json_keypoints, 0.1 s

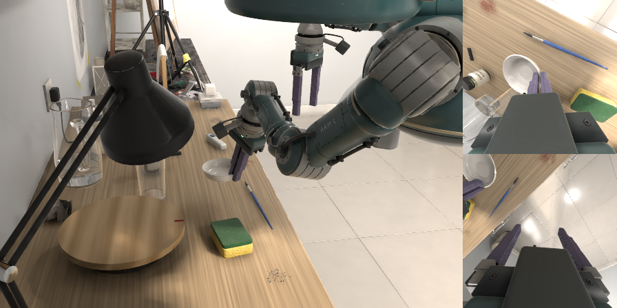R 361 -199 215, 0 0 -100, 0 -100 0, 80. L 434 -3 83, 34 -9 -94, -90 24 -35, 4. Camera -131 802 580, 53 -74 -41, -81 -58 0
{"right": {"points": [360.9, -198.7, 334.6, 360.9, -148.8, 214.6, 360.9, -248.8, 214.7]}, "left": {"points": [393.3, 7.7, 194.9, 423.0, -0.5, 78.3, 444.9, -6.4, 86.9]}}

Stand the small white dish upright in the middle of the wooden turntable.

{"right": {"points": [360.9, -198.8, 334.3, 360.9, -148.8, 214.3, 361.0, -248.8, 214.3]}, "left": {"points": [393.1, 7.5, 195.3, 425.3, -1.2, 79.6, 443.3, -6.0, 86.7]}}
